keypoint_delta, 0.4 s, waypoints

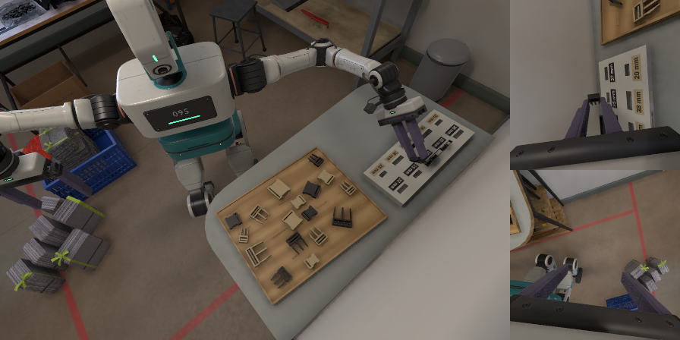R -589 602 289, 0 100 0, -97 0 -23, 128. L 414 730 439, 40 61 -69, -44 79 43, 27. Base. Camera 833, -9 87 49, 99 11 0

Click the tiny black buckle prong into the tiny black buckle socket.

R500500500 L536493523517478490505525527 B500500500
